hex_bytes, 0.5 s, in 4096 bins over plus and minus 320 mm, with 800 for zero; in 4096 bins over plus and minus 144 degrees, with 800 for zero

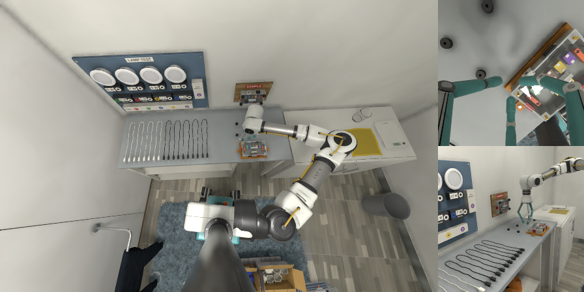R 173 974 416, -1 100 0, 26 0 -97, 31, tips 0 -22 200, 18 11 199, -19 11 200. Base. Camera 1051, 0 94 34, 100 0 0

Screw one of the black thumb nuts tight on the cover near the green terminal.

78F70C8717FE8047AED1B800800800800800800800800800800800800
